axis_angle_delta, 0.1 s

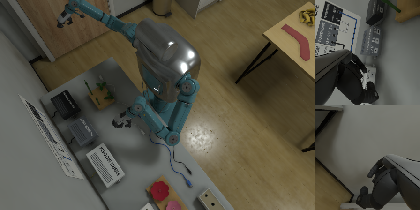R 325 -726 939, 1 -26 -97, 99 -11 4, 16, tips 17 25 107, 17 69 108, 6 44 74. L 496 127 952, 26 33 -91, -79 62 0, 16, tips 17 -25 106, 17 -69 107, 6 -44 74. Base. Camera 631 477 2182, -29 -24 -93, -74 67 6

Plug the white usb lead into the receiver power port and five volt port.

right position: 0.0 0.2 0.2; rotation: -0.99 -0.02 0.11 0.1; thumb: 0.0 0.0 0.0; index: 0.0 0.0 -0.1; middle: 0.0 0.0 0.0
left position: 0.0 0.2 0.0; rotation: -0.99 0.03 0.12 0.1; gripper: 1.6; thumb: 0.0 0.1 0.0; index: 0.0 0.0 0.0; middle: 0.0 0.0 0.0
base: 0.0 2.2 0.2
